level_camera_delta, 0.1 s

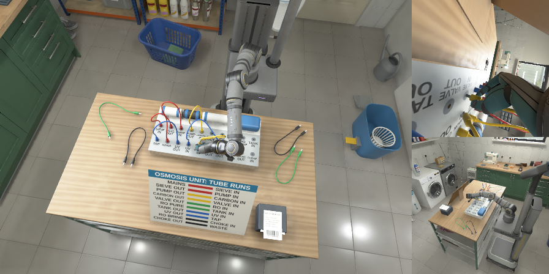R -4 1117 524, -28 67 69, -93 0 -37, 2, tips 14 30 104, 13 52 105, 6 38 53. Base. Camera 1191, 2 89 45, 100 -2 0

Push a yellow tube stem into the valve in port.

R497502501481500492498t500513496i502486495m500500500 B500500500
